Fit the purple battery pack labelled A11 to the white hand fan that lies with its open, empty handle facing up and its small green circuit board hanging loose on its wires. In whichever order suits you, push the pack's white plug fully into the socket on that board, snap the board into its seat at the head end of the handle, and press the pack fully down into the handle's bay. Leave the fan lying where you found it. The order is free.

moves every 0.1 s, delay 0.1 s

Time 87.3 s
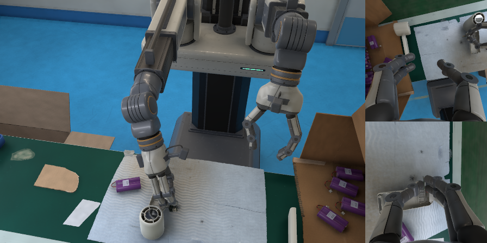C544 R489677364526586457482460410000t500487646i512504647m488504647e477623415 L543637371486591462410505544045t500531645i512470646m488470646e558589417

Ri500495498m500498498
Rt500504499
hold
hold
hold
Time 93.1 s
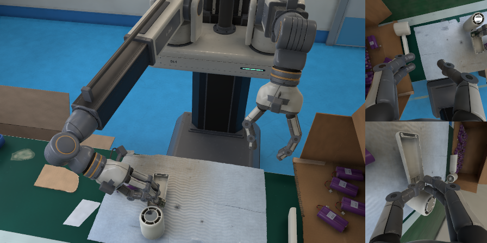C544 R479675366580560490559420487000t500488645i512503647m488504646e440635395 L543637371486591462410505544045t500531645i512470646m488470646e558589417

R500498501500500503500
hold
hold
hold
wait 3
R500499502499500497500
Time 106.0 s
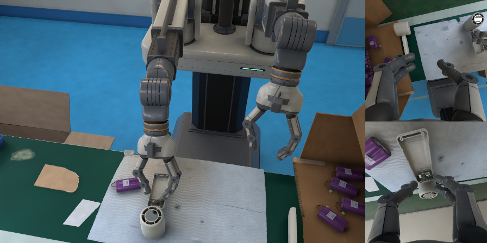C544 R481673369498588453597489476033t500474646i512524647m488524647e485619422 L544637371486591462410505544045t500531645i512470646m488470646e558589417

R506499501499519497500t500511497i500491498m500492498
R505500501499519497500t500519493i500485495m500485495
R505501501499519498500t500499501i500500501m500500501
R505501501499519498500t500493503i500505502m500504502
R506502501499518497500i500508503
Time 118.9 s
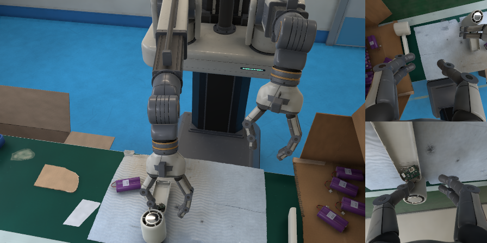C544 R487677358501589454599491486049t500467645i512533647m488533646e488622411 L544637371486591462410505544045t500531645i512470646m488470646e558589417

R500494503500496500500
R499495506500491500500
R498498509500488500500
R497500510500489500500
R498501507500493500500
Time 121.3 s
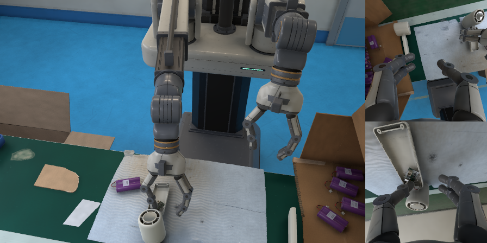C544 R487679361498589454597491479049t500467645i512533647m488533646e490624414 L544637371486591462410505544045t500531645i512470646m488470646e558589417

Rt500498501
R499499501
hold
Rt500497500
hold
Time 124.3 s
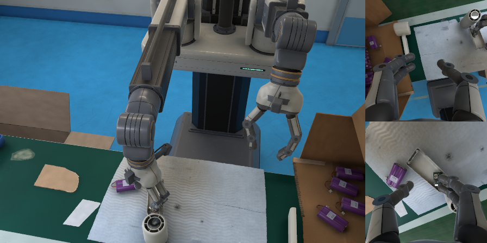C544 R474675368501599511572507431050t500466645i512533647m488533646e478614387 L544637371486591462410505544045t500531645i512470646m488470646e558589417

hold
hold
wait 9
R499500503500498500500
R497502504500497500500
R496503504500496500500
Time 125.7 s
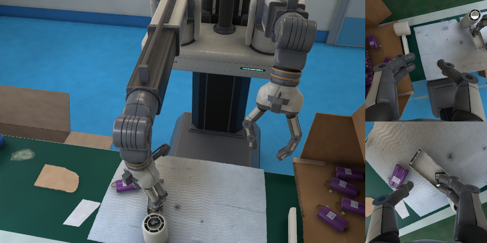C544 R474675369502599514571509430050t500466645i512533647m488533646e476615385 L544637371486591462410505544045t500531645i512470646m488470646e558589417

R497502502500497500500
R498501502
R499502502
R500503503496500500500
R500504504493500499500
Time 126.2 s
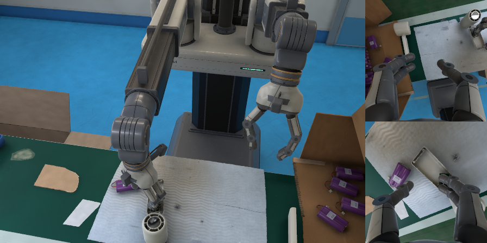C544 R472677370501599514574509433050t500466645i512533647m488533646e475617386 L544637371486591462410505544045t500531645i512470646m488470646e558589417

R500504506491500499500
R500504506490500500500
R500504506490500500500
R500504505491499500500
R500503503494499500500
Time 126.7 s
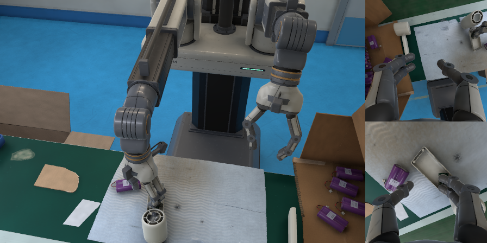C544 R472680372502600498574498433050t500466645i512533647m488533646e475619398 L544637371486591462410505544045t500531645i512470646m488470646e558589417

R500503502498500500500m500500501
hold
hold
hold
hold
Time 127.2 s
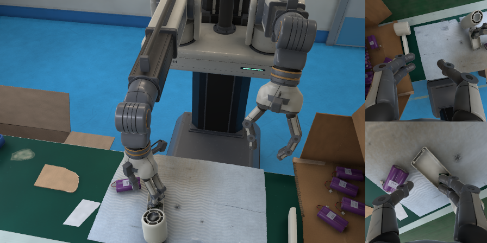C544 R472681372502600493574494433050t500466645i512533646m488533646e475619402 L544637371486591462410505544045t500531645i512470646m488470646e558589417

hold
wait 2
R501502500501503500500i500501501
R502502500501505499500
R502502500501508498500
R502502501501511498500
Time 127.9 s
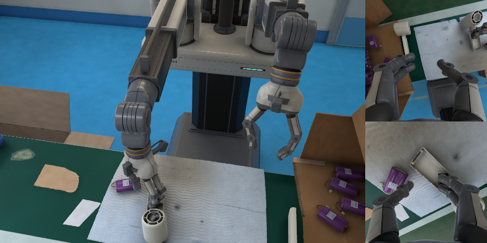C544 R473681372503600492571492430049t500466645i512531647m488532646e475619402 L544637371486591462410505544045t500531645i512470646m488470646e558589417

R503502501501513498500
R504502501501514497500i500504501
R504502501501514497500i500505501
R504502502501514497500
R504502502501515497500i500506500
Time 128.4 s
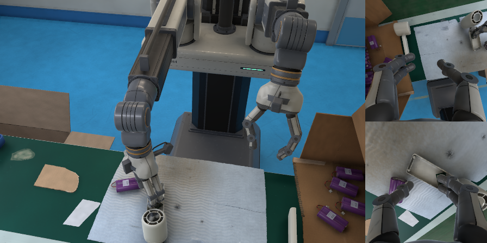C544 R474681373506599492553490416049t500466645i512530647m488533647e475620403 L544637371486591462410505544045t500531645i512470646m488470646e558589417

R504502501501514498500i500507501m500500501
R503502500501509499500
Ri500506501
Ri500499500
Ri500497499
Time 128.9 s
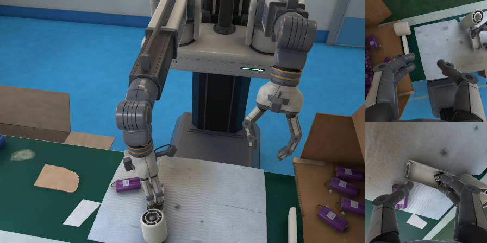C544 R476681373507599490538488408051t500466645i512535647m488532647e475620404 L544637371486591462410505544045t500531645i512470646m488470646e558589417

hold
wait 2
R501492499
R501483497m500501500
R500479496
R500482498
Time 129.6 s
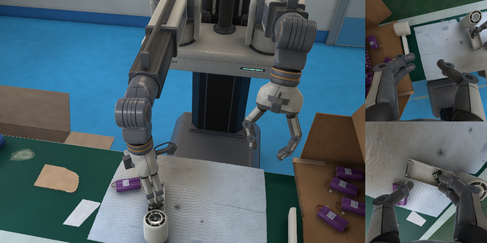C544 R476677372507599491538489408050t500466645i512533646m488533647e475617403 L544637371486591462410505544045t500531645i512470646m488470646e558589417

R500489500
hold
hold
hold
R501499500498501500500t500508500i500492500m500491500
R502499500497502501500t500512500i500488500m500488500
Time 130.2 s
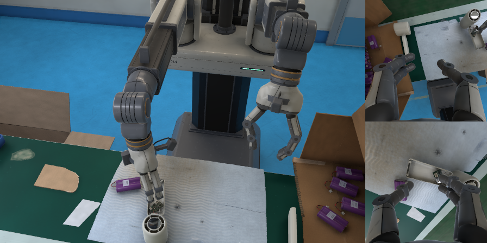C544 R476673371507599491538489408050t500466645i512533646m488533647e475613402 L544637371486591462410505544045t500531645i512470646m488470646e558589417

R502499500497502501500t500512500i500488500m500487500
R501499500497502501500t500512500i500488500m500487500
R501499500497503501500t500503499i500498499m500497499
R502499500497503501500t500513495i500490497m500490496
R502499500498502501500t500504500i500495500m500496500
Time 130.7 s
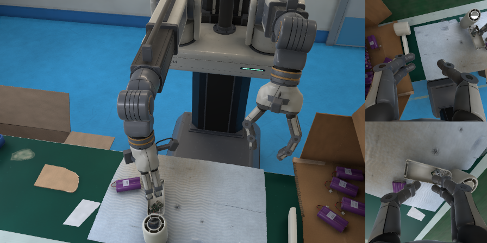C544 R476674371505599487535486408022t500480645i512519647m488518647e477614404 L544637371486591462410505544045t500531645i512470646m488470646e558589417

R501499500498502501500t500510497i500492498m500491498
R501499499497502501500t500497503i500501502m500501502
R502499500497502501500t500503499i500497499m500497499
R502499500497503502500t500512495i500490496m500491496
R501498500497503502500t500498501i500500501m500502501
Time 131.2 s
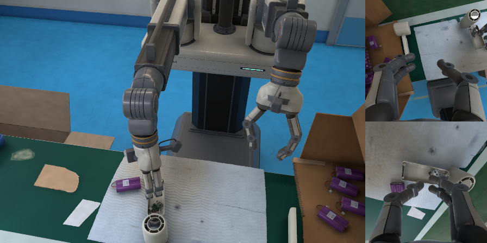C544 R477674370503598482531482407009t500487644i512514646m488512646e479614406 L544637371486591462410505544045t500531645i512470646m488470646e558589417

R501499500497502501500i500503502
R502499500497502501500
R502499500497502501500
R502499500497503501500
R501499500497503501500
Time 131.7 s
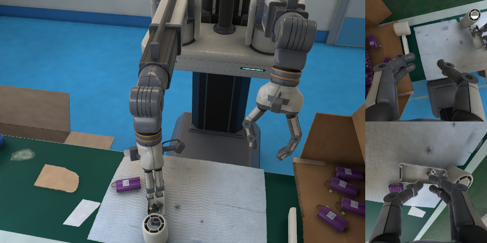C544 R478674369499597477528478407011t500486645i512513646m488513646e481615409 L544637371486591462410505544045t500531645i512470646m488470646e558589417

R501499500497502501500
R501499500497502501500
R502499499497502501500
R502499500497503501500
R501499500497503502500
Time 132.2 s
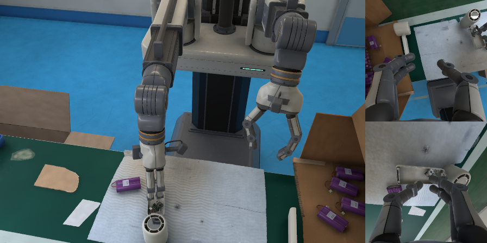C544 R478674369496596472524473407012t500485645i512513646m488514647e483616411 L544637371486591462410505544045t500531645i512470646m488470646e558589417

R501499500498502502500
R502499500498502501500
hold
hold
hold
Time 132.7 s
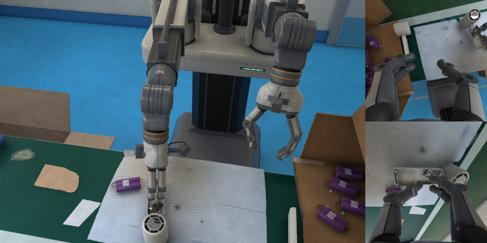C544 R479674368493595468521470407012t500485645i512513646m488514647e485617413 L544637371486591462410505544045t500531645i512470646m488470646e558589417

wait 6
R500499499499500501500
R500500498499500503500
R501501498499500504500
R501501499499500504500
R500501499499500504500
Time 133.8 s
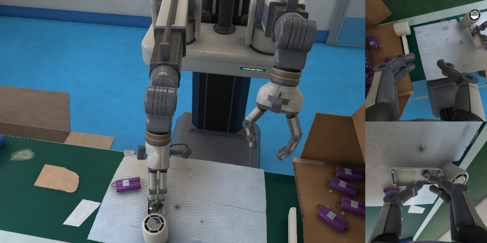C544 R479675367489594467522470407012t500485645i512513646m488514647e487617412 L544637371486591462410505544045t500531645i512470646m488470646e558589417

R500501498499500504500
R501501498499500504500
R501502498499500503500
R501503499500500503500
R500505500500500502500
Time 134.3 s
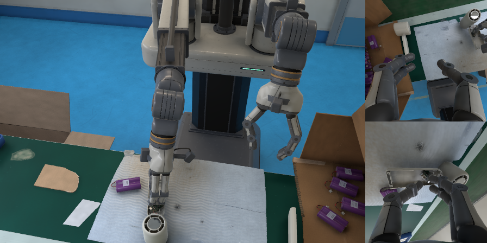C544 R479676366483592466524470408012t500485645i512513646m488514647e490619412 L544637371486591462410505544045t500531645i512470646m488470646e558589417

R500506500
R500506500
R500503501
hold
R500499501
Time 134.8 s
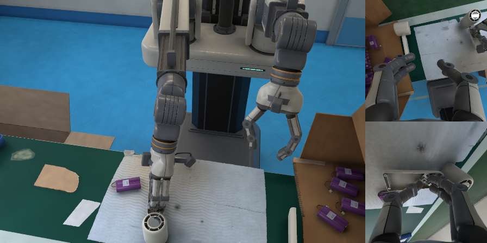C544 R479679366482592466525471408012t500485645i512514646m488514647e491622412 L544637371486591462410505544045t500531645i512470646m488470646e558589417

hold
hold
hold
hold
hold
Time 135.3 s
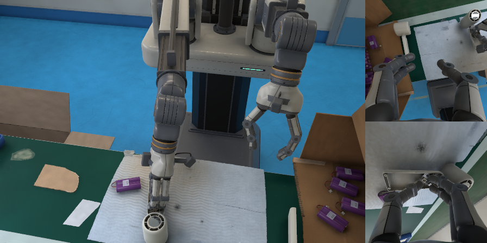C544 R479679366482592466525471408012t500485645i512514646m488514647e491622412 L544637371486591462410505544045t500531645i512470646m488470646e558589417

R501498502
hold
hold
hold
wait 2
Rt500504500i500495500m500495500
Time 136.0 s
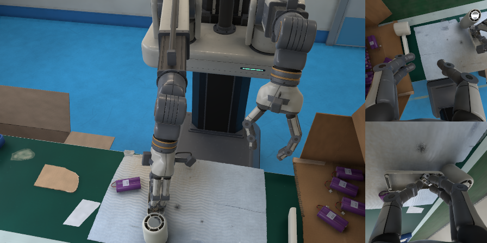C544 R479679366482592466525471408012t500485645i512514646m488514647e491622412 L544637371486591462410505544045t500531645i512470646m488470646e558589417

hold
Rt500504500i500495500m500495500
Rt500499500i500499500m500495500
Rt500499500m500495500
Rt500502499i500497499m500499499
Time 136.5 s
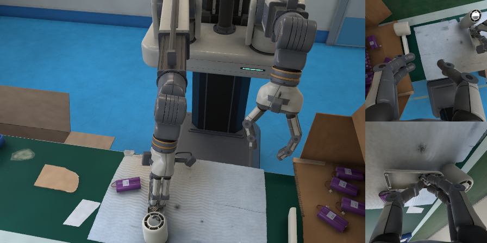C544 R479679366482592466525471408005t500488646i512511647m488509647e491622412 L544637371486591462410505544045t500531645i512470646m488470646e558589417

Rt500506498i500495498m500498498
hold
hold
Rt500501500
Rm500501500
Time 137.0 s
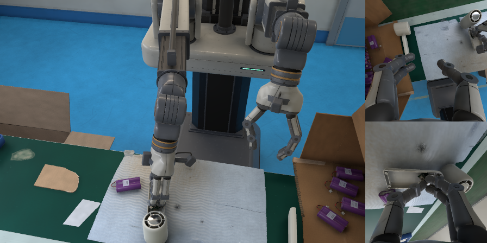C544 R479679366482592466525471408000t500492644i512507646m488505645e491622412 L544637371486591462410505544045t500531645i512470646m488470646e558589417

hold
hold
R500487500t500502501i500498501m500498501 L492502501498503500500t500492500i500508500m500508500
R498477499500501499500 L484505500496505500500t500488500i500512500m500512500
R494477499501502493500t500502501m500498501 L477508500494508499500t500488500i500512500m500512500
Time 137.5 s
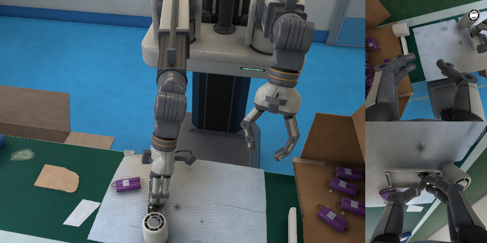C544 R479676366482592466524471408000t500493645i512506646m488506646e491621412 L541638371485591460412506546038t500528645i512473647m488473647e557589417

R489485500502503487500t500501500i500499500m500499500 L473511500492509499500t500489500i500512500m500512500
R489491500502502487500t500504498i500497499m500498499 L476510500493508500500t500492497i500506498m500506498
R494495501m500497499 L487504501t500497500i500504500m500504500
Ri500497499 Lt500493497i500506498m500506498
Rt500503499 Lt500503502i500499501m500499501
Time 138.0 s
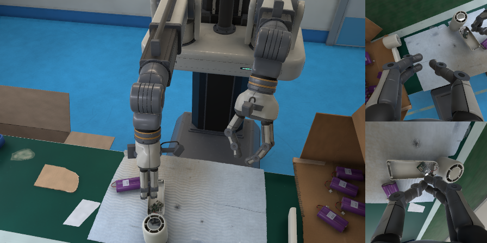C544 R476671365495595469517470406000t500494645i512504646m488504646e482614410 L531642370481587454417511555012t500515644i512485646m488485646e551595421

Rt500502499i500498499m500499499 Lt500497499i500503499m500503499
R497498501500501497500t500500499i500500499m500501500 L495501501498502500500t500503502i500498501m500498501
R492497501501501494500t500495500i500505500m500505500 L488504501496505500500t500495498i500503499m500503499
R487496501502502490500t500491501i500510501m500509501 L480508502494507499500t500487495i500510497m500510497
R484495501502502488500t500491501i500510501m500510501 L476510502493509499500t500501501i500499501m500499501
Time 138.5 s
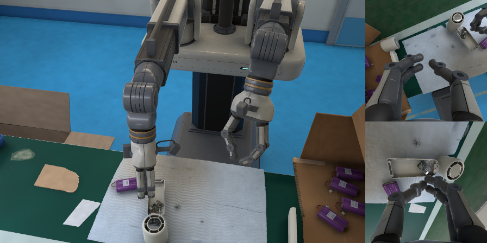C544 R474670366500595470514470406000t500492644i512506646m488506646e479613410 L528644370479585452420513559007t500512644i512488646m488488646e549597422

R483495502503503486500 L473512503492510499500i500497502m500497502
R482495502503503486500 L472512502491511500500
R482495501503503486500m500501500 L471512502491511500500
R482495501502502486500 L471512502492511500500i500499500m500499500
R484496501502502487500 L471512502492511499500
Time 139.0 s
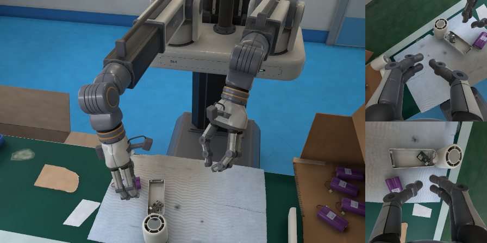C544 R466668366520594473503472404013t500485645i512514647m488515647e461612407 L515650371471578445431522569010t500514645i512487647m488487647e542606427

R486496502502502488500 L472512502491511499500
R488496502502502490500 L472512502491511500500
R490496501502502492500 L472512502491511500500
R493497501501501494500 L472512502491511500500
R495498501501501496500 L472512502491511499500
